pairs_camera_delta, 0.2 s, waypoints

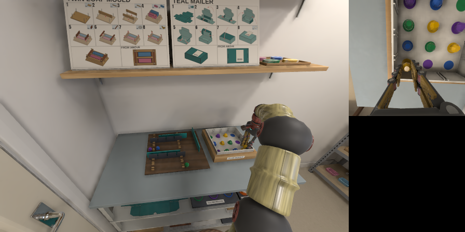R 495 203 833, -1 83 55, -20 -54 82, 26. Base. Camera 707, 0 -83 -56

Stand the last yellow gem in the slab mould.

position x=+0 y=+21 z=+14 rotation rx=+0.0 ry=+0.3 rz=-0.2 grip=-8 | base forward=+1 left=+0 turn_left=+0.0
